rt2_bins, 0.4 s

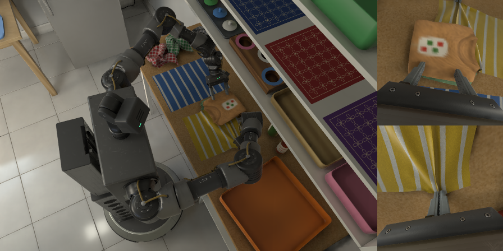R 577 -48 861, 0 0 -100, 97 25 0, 2. L 567 253 895, 7 -59 -81, -99 -11 0, 72. Base. Camera 129 -456 2175, 15 41 -90, 95 -30 2

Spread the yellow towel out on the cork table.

0 128 107 128 129 128 135 249 129 128 128 128 128 128 87 128 128 128
